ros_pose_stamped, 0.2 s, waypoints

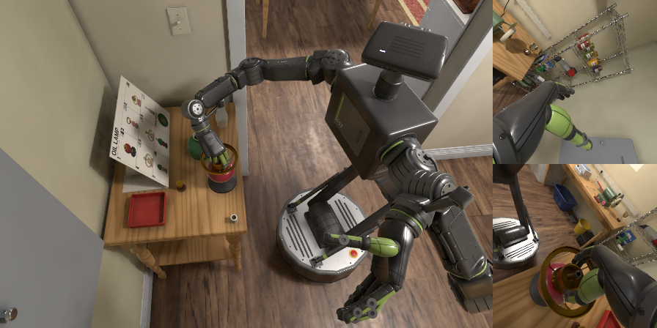R 500 -180 171, -1 0 -100, -32 95 0, 58, tips 16 12 124, 24 86 126, 7 85 125, -10 40 65, -21 39 59. L 440 443 678, 99 -13 3, -13 -92 38, 96, tips 15 12 123, 21 -106 124, 4 -106 125, -13 -107 122, -28 -104 102. Base. Camera 611 519 1195, -17 -52 -84, -95 33 -2
right_pose: {position: {x: 0.4998, y: -0.1796, z: 0.1707}, orientation: {x: 0.164, y: -0.986, z: 0.002, w: 0.003}}
right_gripper: {position: 0.0579}
right_thumb: {thumb_x: 0.0157, thumb_y: 0.0122, thumb_z: 0.1244}
right_index: {index_x: 0.0237, index_y: 0.0857, index_z: 0.1256}
right_middle: {middle_x: 0.0066, middle_y: 0.0847, middle_z: 0.1252}
right_ring: {ring_x: -0.0101, ring_y: 0.0402, ring_z: 0.0648}
right_little: {little_x: -0.0210, little_y: 0.0390, little_z: 0.0588}
left_pose: {position: {x: 0.4403, y: 0.4426, z: 0.6782}, orientation: {x: 0.691, y: 0.091, z: 0.693, w: 0.184}}
left_gripper: {position: 0.0960}
left_thumb: {thumb_x: 0.0150, thumb_y: 0.0120, thumb_z: 0.1231}
left_index: {index_x: 0.0211, index_y: -0.1057, index_z: 0.1242}
left_middle: {middle_x: 0.0039, middle_y: -0.1062, middle_z: 0.1253}
left_ring: {ring_x: -0.0126, ring_y: -0.1069, ring_z: 0.1215}
left_little: {little_x: -0.0282, little_y: -0.1044, little_z: 0.1022}
base: {forward: 0.0000, left: 0.0000, turn_left: 0.000}

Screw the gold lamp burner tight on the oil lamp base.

right_pose: {position: {x: 0.4991, y: -0.1798, z: 0.1678}, orientation: {x: 0.202, y: -0.979, z: 0.002, w: 0.004}}
right_gripper: {position: 0.0531}
right_thumb: {thumb_x: 0.0147, thumb_y: 0.0112, thumb_z: 0.1244}
right_index: {index_x: 0.0237, index_y: 0.0813, index_z: 0.1256}
right_middle: {middle_x: 0.0066, middle_y: 0.0800, middle_z: 0.1251}
right_ring: {ring_x: -0.0101, ring_y: 0.0400, ring_z: 0.0659}
right_little: {little_x: -0.0212, little_y: 0.0393, little_z: 0.0597}
left_pose: {position: {x: 0.4392, y: 0.4428, z: 0.6785}, orientation: {x: 0.691, y: 0.091, z: 0.693, w: 0.184}}
base: {forward: -0.0002, left: -0.0001, turn_left: 0.000}
